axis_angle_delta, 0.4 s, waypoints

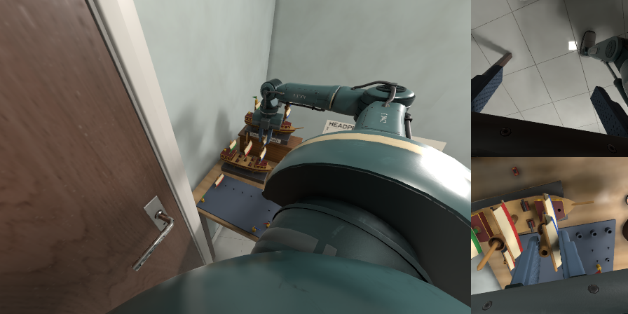R 357 -566 231, 0 0 -100, -96 -29 0, 23. L 76 426 76, -1 1 -100, -1 -100 -1, 110. Base. Head -49 41. Camera 84 -63 622, 49 -57 -66, -75 -66 0

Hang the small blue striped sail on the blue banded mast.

right position: 0.0 0.0 -2.3; rotation: -0.76 -0.65 0.00 0.5; gripper: 3.3
left position: 0.0 0.0 0.0
base: 0.0 0.0 0.0
